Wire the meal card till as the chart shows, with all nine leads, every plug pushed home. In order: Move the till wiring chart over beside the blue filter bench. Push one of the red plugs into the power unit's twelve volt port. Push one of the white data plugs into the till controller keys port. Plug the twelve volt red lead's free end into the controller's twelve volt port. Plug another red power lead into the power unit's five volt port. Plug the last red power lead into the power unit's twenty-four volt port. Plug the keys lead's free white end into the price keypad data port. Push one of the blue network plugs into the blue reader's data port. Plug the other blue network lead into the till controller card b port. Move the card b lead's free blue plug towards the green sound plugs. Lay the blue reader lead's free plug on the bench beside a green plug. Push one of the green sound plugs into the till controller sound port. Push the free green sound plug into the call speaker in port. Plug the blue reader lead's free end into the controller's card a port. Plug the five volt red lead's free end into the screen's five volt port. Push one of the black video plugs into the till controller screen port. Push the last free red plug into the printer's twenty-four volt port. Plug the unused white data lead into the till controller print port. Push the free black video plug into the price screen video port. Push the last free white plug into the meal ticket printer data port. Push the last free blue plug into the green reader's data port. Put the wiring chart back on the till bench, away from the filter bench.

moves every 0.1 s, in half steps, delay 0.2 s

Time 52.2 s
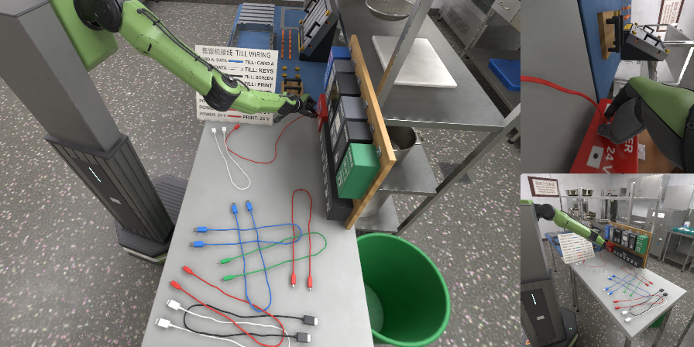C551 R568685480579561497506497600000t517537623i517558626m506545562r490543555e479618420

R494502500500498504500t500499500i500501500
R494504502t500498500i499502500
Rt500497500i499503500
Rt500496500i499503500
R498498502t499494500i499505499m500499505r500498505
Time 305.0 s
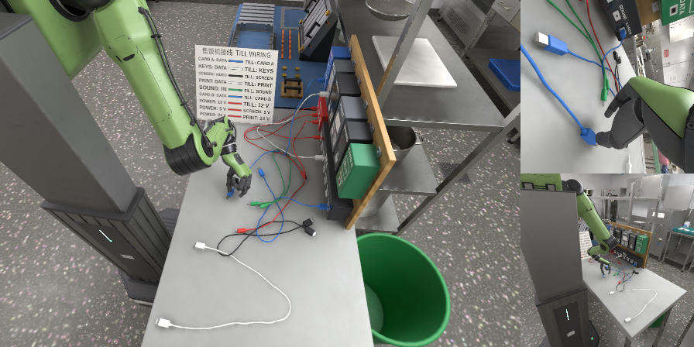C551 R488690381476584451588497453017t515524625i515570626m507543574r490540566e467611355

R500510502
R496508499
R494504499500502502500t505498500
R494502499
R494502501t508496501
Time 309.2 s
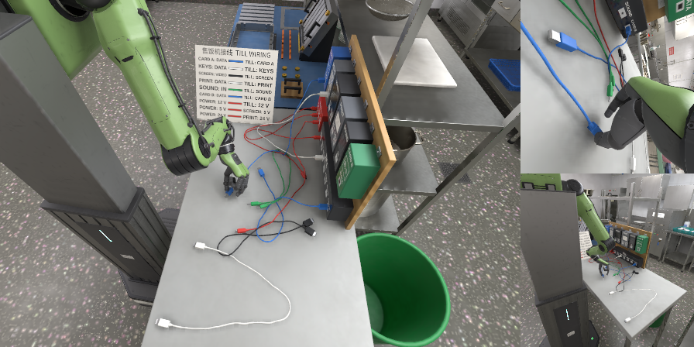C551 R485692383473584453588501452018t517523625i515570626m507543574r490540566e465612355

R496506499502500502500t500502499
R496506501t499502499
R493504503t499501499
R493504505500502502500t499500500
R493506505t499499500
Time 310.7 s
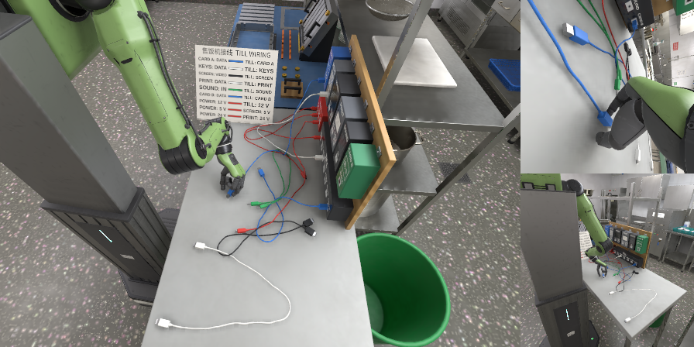C551 R481695386470584455586504450017t515525624i514570625m507543574r490540566e462615358

R506468499499498496500i500500501
R505460497499496496500i499502501
R501458476495494497500
R499462453492494498500
R495468442490494498500
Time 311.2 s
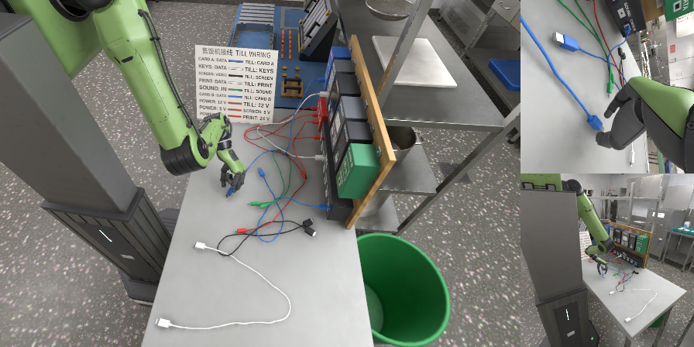C551 R482689385473585454587502452016t515525624i516568626m507543574r490540566e464612355

R493474442490496500500
R495486464
hold
hold
R502500502
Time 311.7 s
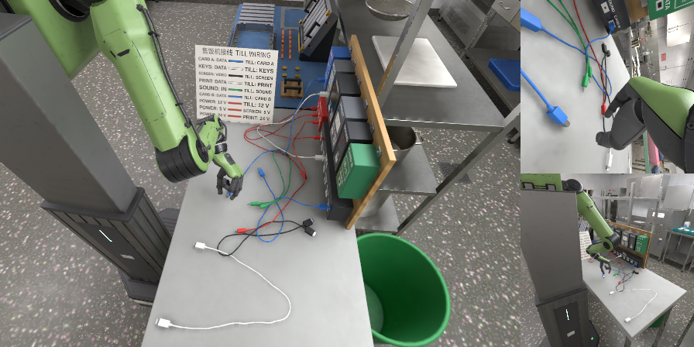C551 R481681372476581447590497456016t515525624i515569626m507543574r490540566e466605345

hold
hold
R500496500
R500488500e500488500
R500484500e500484498
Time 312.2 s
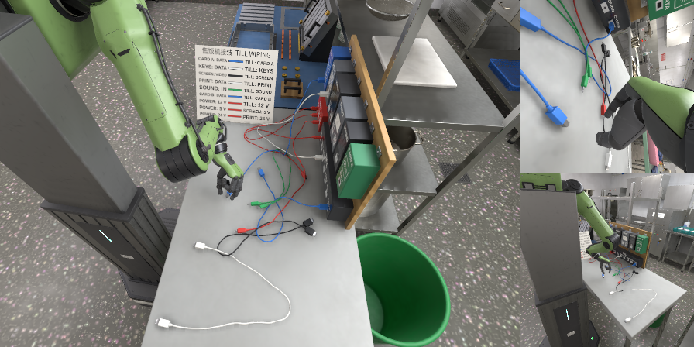C551 R481681372476581447590497456016t515525624i515569626m507543574r490540566e466605345

R500490500e502490500
hold
hold
hold
B505500502
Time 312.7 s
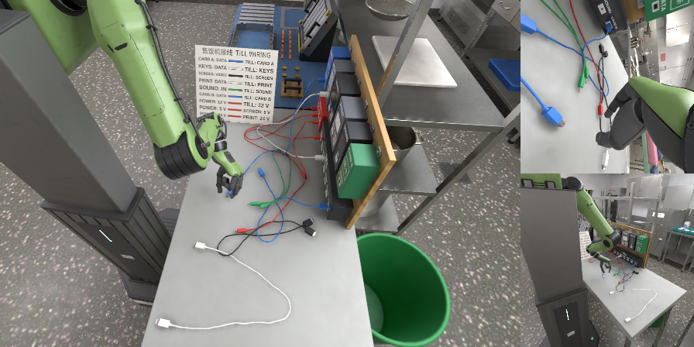C551 R481679372476581447590497455016t515525624i515569626m507543574r490540566e466602345

B518500505
B533500510
B545501514
B553501517
B556501516
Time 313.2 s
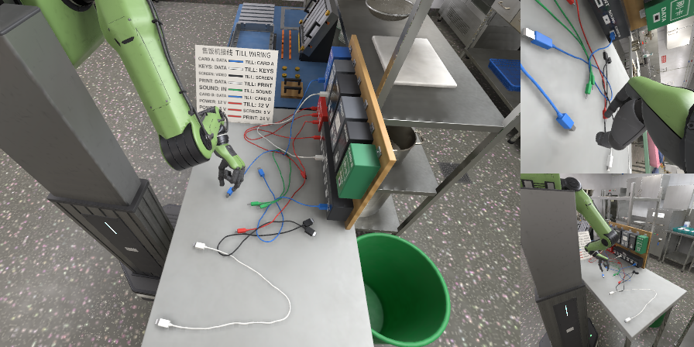C551 R483679387478581447591497458016t515525624i515569626m507543574r490540566e469602360

B553501514
B544500512
B532500508
B516500506
hold
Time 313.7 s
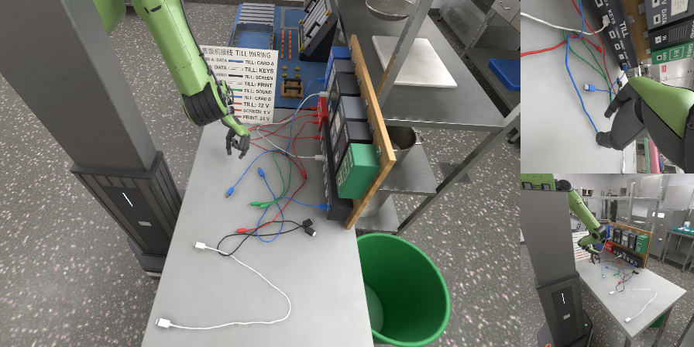C551 R486679418480581445593497462016t515525624i515569626m507543574r490540566e473602389

hold
hold
hold
hold
R500508477493500502500
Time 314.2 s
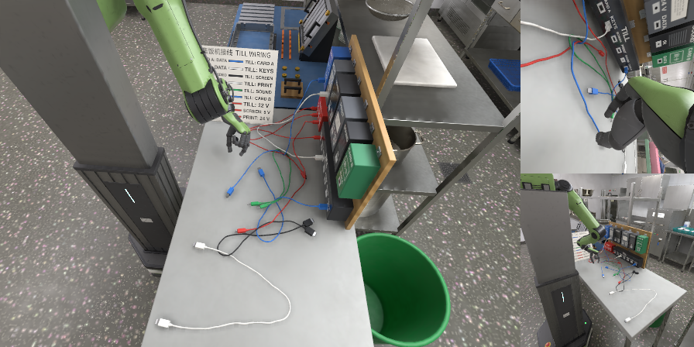C551 R486679418480581445593497463016t515525624i515569626m507543574r490540566e473602391

R499516446486500504500
R498518427482502505500
R499516418477502506500
R499516418477502506500
R498516427480502505500
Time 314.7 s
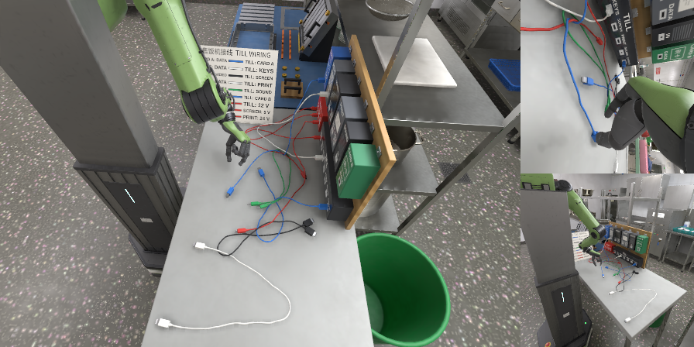C551 R486682406478574437593496462017t515525624i515569626m507543574r490540566e472601388

R500524442484504506500
R499530460490504505500
R499520481
hold
R501500502500500500500
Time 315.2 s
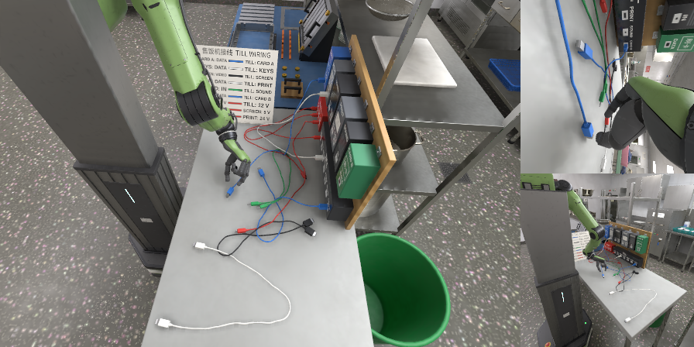C551 R486688390472563427592495460017t515525624i515569626m507543574r490540566e468602387

hold
R500502500
R497512495498502501500
R492522491497504503500
R492526491499504504500
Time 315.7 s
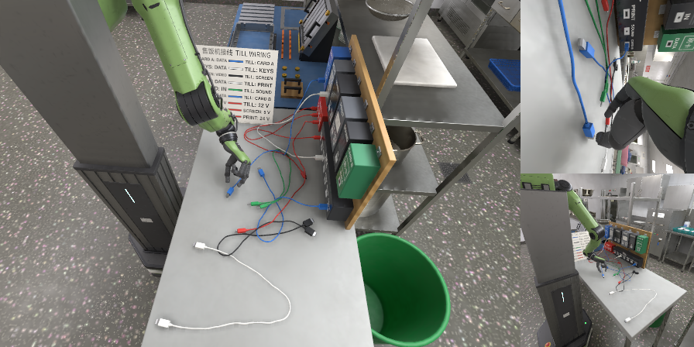C551 R485689390471562427591495460017t515525624i515569626m507543574r490540566e468603388

R496524493
R497522495501502502500
R497518495t500504500i500495500
R499512498502502501500i500494500
R498508499t500504500i500494500
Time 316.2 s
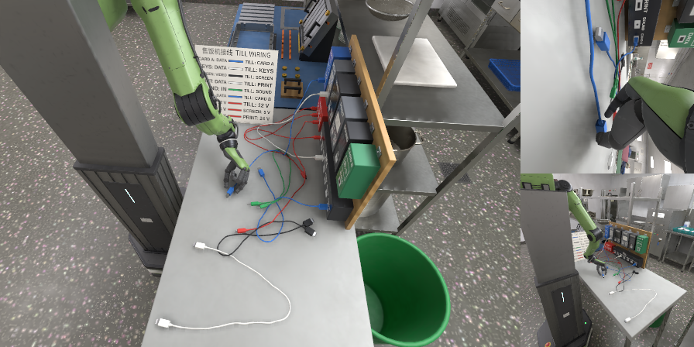C551 R484695388468561427591498458016t515525624i515569626m507543574r490540566e466606390

Rt500504500i500493500
R500502500t501504500i501493499
Rt501504500i501492499
Rt501504500i501491499
Rt501504500
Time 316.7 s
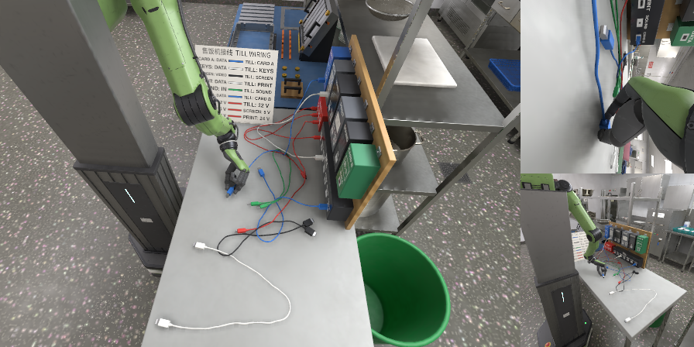C551 R484696388467561428590498457006t514531624i515561626m507543574r490540566e466606391

Rt501504500i501491499
Rt501503499i501492498
R498498499t502512496i503483494m500500498r500500498
R498490499500498500500t503522491i505474488m500500497r500500497
R498478499t503524491m500500497
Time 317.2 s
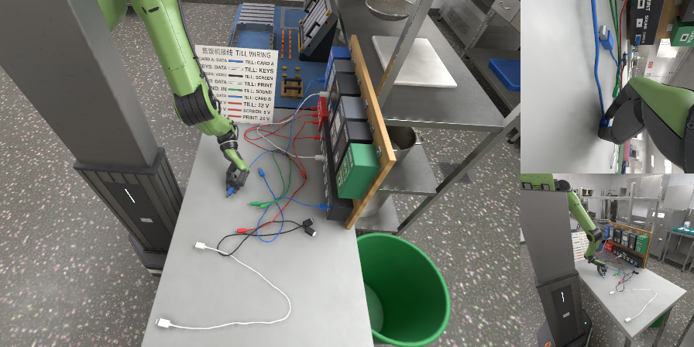C551 R484696388467561428590498457002t515532624i516557626m507543573r490540566e466606391

R498468501499498498500t502517495i503485494m500500497r500500497
R498460499499498496500t502513496i502488496m500500497r500500497
R500462500499498496500m500500497
R500476500498498499500m500500497r500500497
Ri502487495m500500497
